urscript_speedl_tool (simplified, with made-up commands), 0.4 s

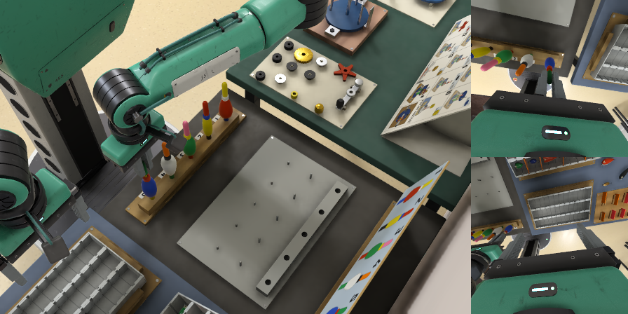R -274 733 311, 0 100 0, -61 0 -79, 110. L -186 892 533, 0 100 1, -61 0 -79, 10. Base. Camera 1797, -1 85 53, 100 2 0

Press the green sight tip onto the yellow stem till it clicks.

right: speedl(in_tool([0.000, 0.000, 0.000, 0.00, 0.00, 0.00]), a=5)
right: rq_move(0)
left: speedl(in_tool([-0.002, 0.000, 0.023, 0.00, 0.00, 0.00]), a=5)
left: rq_move(255)
set_base([0.000, 0.000, 0.000])
